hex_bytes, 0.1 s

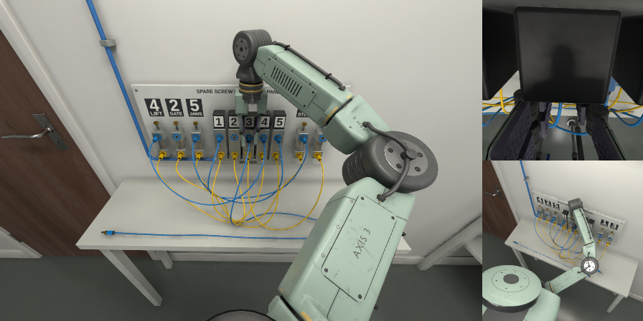R 26 297 494, 0 100 2, 100 0 2, 23. Base. Head 0 38. Camera 556, 0 61 79, 100 0 0

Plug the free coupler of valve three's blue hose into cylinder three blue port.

7968507807FE7FB855CE5800800800800800
